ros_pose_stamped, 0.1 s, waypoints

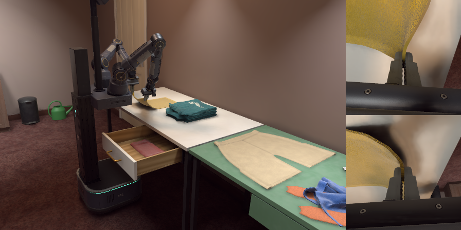R 312 -106 883, 1 55 -83, -100 1 -1, 3. L 313 135 884, 1 0 -100, -100 0 -1, 3. Base. Camera -693 -1946 1491, 54 77 -33, 82 -56 2
right_pose: {position: {x: 0.3117, y: -0.1063, z: 0.8825}, orientation: {x: -0.676, y: 0.678, z: 0.200, w: 0.207}}
right_gripper: {position: 0.0029}
left_pose: {position: {x: 0.3127, y: 0.1346, z: 0.8843}, orientation: {x: -0.706, y: 0.709, z: -0.006, w: 0.003}}
left_gripper: {position: 0.0029}
base: {forward: 0.0000, left: 0.0000, turn_left: 0.000}

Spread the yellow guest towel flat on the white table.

right_pose: {position: {x: 0.3093, y: -0.1062, z: 0.8825}, orientation: {x: -0.676, y: 0.678, z: 0.203, w: 0.204}}
right_gripper: {position: 0.0000}
left_pose: {position: {x: 0.3108, y: 0.1350, z: 0.8842}, orientation: {x: -0.705, y: 0.709, z: -0.001, w: -0.001}}
left_gripper: {position: 0.0000}
base: {forward: -0.0002, left: -0.0003, turn_left: 0.000}
